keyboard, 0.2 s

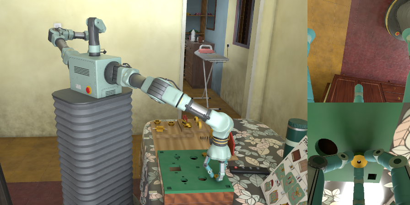R 274 641 1005, 0 100 0, 93 0 -37, 20, tips 0 -18 146, 16 9 146, -16 9 146. L -465 399 2139, 0 100 0, 73 0 -68, 142, tips 0 82 147, 71 -41 147, -71 -41 147. Base. Camera 737, 0 30 95, 100 -1 0

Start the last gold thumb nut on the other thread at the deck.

R> x15
